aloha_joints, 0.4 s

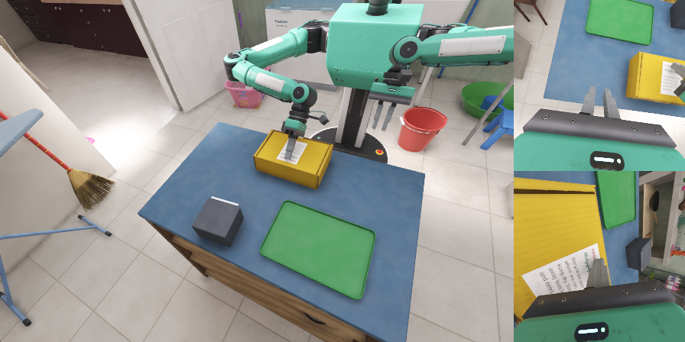R joints 90 35 -89 108 -133 79 -13, 689 -117 895, 70 0 -71, 71 -1 70, 0. L joints 119 40 -100 122 -99 81 82, 555 134 992, 53 0 -85, -1 -100 0, 16. Torso joints 476. Base. Camera 1209 113 1508, -52 -38 -77, -46 88 -12
[2.077, 0.704, -1.751, 2.127, -1.726, 1.405, 1.435, 0.15, 1.575, 0.614, -1.549, 1.879, -2.314, 1.373, -0.229, 0.00, 0.476, 0.000, 0.000, 0.000]

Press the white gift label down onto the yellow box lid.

[2.078, 0.704, -1.751, 2.127, -1.725, 1.406, 1.435, 0.15, 1.594, 0.620, -1.558, 1.897, -2.302, 1.379, -0.216, 0.00, 0.475, 0.000, 0.000, 0.000]
